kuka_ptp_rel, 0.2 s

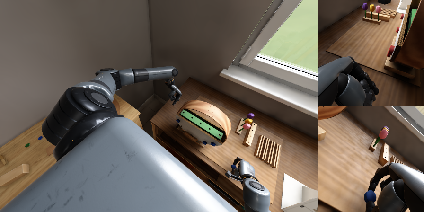R joints 30 77 -97 114 -25 -46 122, 400 -269 34, 6 0 -100, 100 -6 6, 9, tips 17 27 107, 25 62 109, 6 44 68, -13 40 60. L joints 33 55 -46 82 99 -69 -17, 498 237 102, -57 -16 -81, -63 72 30, 0, tips 24 -44 81, 24 -48 124, 6 -44 75, -13 -40 67. Torso joints 735. Base. Head 40 58. Camera 104 44 735, 41 34 -84, 64 -77 0

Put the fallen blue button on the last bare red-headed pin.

R: PTP_REL {A1 -1.00, A2 -0.79, A3 -1.93, A4 2.07, A5 -7.42, A6 -6.40, A7 -1.61}
R: GRIP(0.0)
L: PTP_REL {A1 2.33, A2 -3.05, A3 -1.05, A4 -3.52, A5 -0.23, A6 -1.92, A7 -0.61}
